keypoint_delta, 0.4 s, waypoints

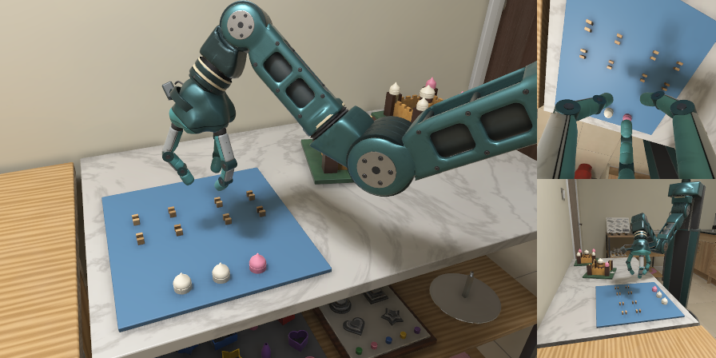R -100 375 632, 0 100 1, 97 0 23, 46, tips 0 -31 152, 27 16 153, -27 16 153. Base. Camera 514, 0 52 85, 100 0 0

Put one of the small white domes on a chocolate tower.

R463572374510500486492500511t500500500i500499500m500499500
